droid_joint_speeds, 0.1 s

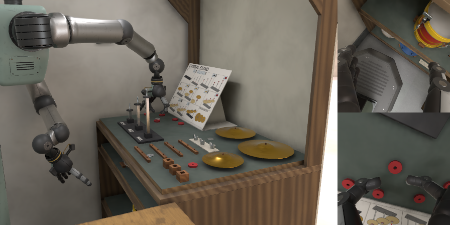R joints 93 -10 -130 41 -64 31 42, 656 -13 862, 0 -1 -100, -27 96 -1, 41, tips 0 -30 129, 23 102 129, 0 29 131, -23 103 129. L joints 16 -4 -96 82 -68 -106 -84, 208 -80 650, 53 15 -83, 37 -93 6, 126, tips 0 76 145, 23 -74 147, 0 -74 147, -23 -74 147. Torso joints 744. Base. Camera -152 -1368 1254, 53 82 -24, 84 -54 -1

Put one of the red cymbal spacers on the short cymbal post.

[-0.09, -0.02, -0.02, -0.05, 0.04, -0.04, 0.01, 0.67, 0.000, 0.000, 0.000, 0.000, 0.000, 0.000, 0.000, 0.000, 0.000, 0.000, 0.000, 0.000, 0.00, 0.00, 0.01, 0.00, 0.00, 0.00, 0.00, 0.00, 0.000, 0.000, 0.000, 0.000, 0.000, 0.000, 0.000, 0.000, 0.000, 0.000, 0.000, 0.000, -0.001, 0.000, 0.000, 0.00]
